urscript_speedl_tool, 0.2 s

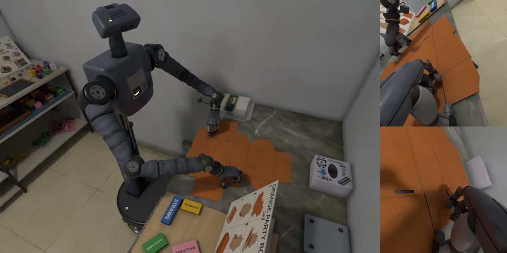R 178 973 654, 24 94 -24, 89 -12 43, 30, tips 15 16 107, 16 78 108, 6 43 74, -10 40 66, -21 39 60. L 93 975 1028, -2 99 -11, 21 12 97, 30, tips 17 -16 107, 16 -77 107, 6 -44 74, -10 -40 66, -21 -39 60. Base. Camera 1875, -2 67 74, 100 3 0

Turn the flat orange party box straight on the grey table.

speedl(in_tool([-0.001, -0.065, -0.003, 0.00, 0.00, 0.00]), a=5) # right
rq_move(173) # right
set_thumb([0.000, 0.000, 0.000]) # right
set_index([0.000, 0.000, 0.000]) # right
set_middle([0.000, 0.000, 0.000]) # right
set_ring([0.000, 0.000, 0.000]) # right
set_little([0.000, 0.000, 0.000]) # right
speedl(in_tool([-0.078, 0.009, 0.001, 0.00, 0.00, 0.00]), a=5) # left
rq_move(179) # left
set_thumb([0.000, 0.000, 0.000]) # left
set_index([0.000, 0.000, 0.000]) # left
set_middle([0.000, 0.000, 0.000]) # left
set_ring([0.000, 0.000, 0.000]) # left
set_little([0.000, 0.000, 0.000]) # left
set_base([0.000, 0.000, 0.00])
